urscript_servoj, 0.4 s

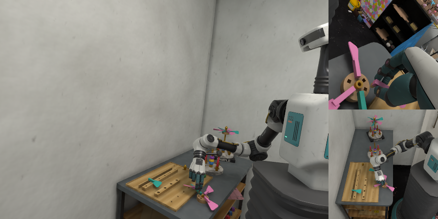R joints -8 41 117 82 -81 -64, 329 -239 65, 5 14 -99, 13 98 15, 6, tips 15 35 124, 24 56 125, 6 57 125, -10 42 56, -22 42 51. Torso joints 457. Base. Camera 476 674 545, 6 -99 -12, -99 -7 9
servoj([-0.1358, 0.7192, 2.0462, 1.4273, -1.4055, -1.1175])
rq_move(240)
set_thumb([0.015, 0.035, 0.124])
set_index([0.024, 0.056, 0.125])
set_middle([0.006, 0.057, 0.125])
set_ring([-0.010, 0.042, 0.056])
set_little([-0.022, 0.042, 0.051])
set_torso([0.457])
set_base([0.000, 0.000, 0.0000])

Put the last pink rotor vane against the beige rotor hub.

servoj([-0.1262, 0.6930, 2.0156, 1.4268, -1.4338, -1.1665])
rq_move(255)
set_thumb([0.016, 0.046, 0.121])
set_index([0.023, 0.050, 0.123])
set_middle([0.006, 0.052, 0.123])
set_ring([-0.011, 0.042, 0.056])
set_little([-0.021, 0.041, 0.051])
set_base([0.000, 0.000, 0.0006])
